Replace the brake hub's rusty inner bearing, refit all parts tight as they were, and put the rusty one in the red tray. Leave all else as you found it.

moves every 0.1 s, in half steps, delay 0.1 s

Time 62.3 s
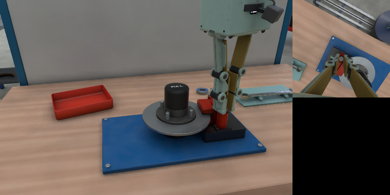C526 R542564375500600500420500440015e493398305

R500500500500420500500
R500500500500418500500
R500500500500418500500
R500500500500418500500
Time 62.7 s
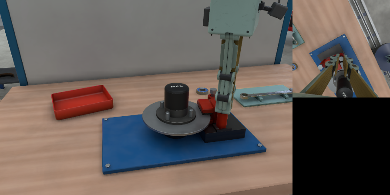C526 R542564375500600500469500405015e493398305

R500500500500418500500
R500500500500418500500
R500500500500418500500
R500500500500418500500
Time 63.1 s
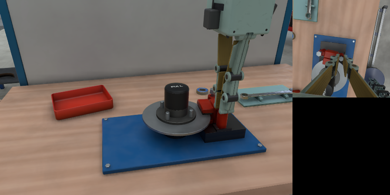C526 R542564375500600500530500405015e493398305

R500500500500428500500
R500500500500458500500
hold
hold
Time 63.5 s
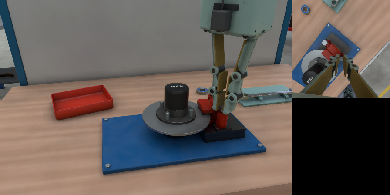C526 R542564375500600500566500425015e493398305

R500500500500500500513
hold
hold
hold
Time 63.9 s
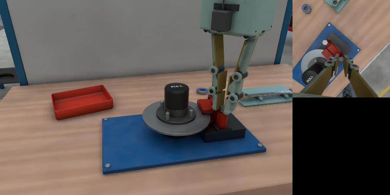C526 R542564375500600500566500425028e493398305

R500500500500502500500
R500500500500526500500
R500500500500558500500
R500500500500576500500
